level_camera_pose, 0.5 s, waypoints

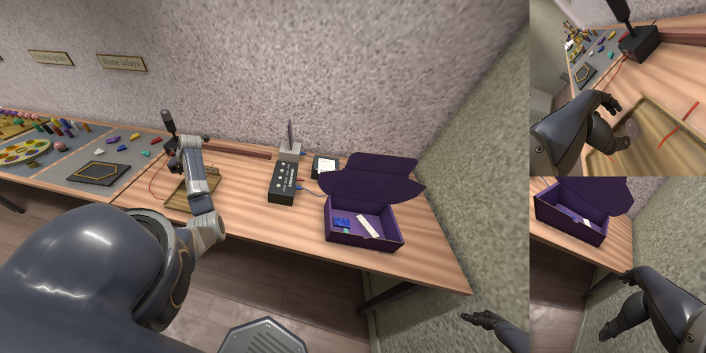R 424 496 9, 0 100 0, 50 0 87, 96, tips 15 -12 123, 21 106 124, 4 106 125, -13 107 122, -28 104 102. L -359 557 590, -2 100 1, 88 2 -48, 50, tips 15 -14 125, 24 -80 125, 6 -80 126, -10 -40 66, -21 -39 59. Base. Head 30 44. Camera 627, 0 70 72, 100 0 0
R606624252500600500550500587096t500500500i500500500m500500500r500500500l500500500 L410639397498600501588502452050t500500500i500500500m500500500r500500500l500500500 B500500500 E500500

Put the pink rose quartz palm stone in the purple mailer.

L410638397499600502564502423052t500501500i500499500 B499500500
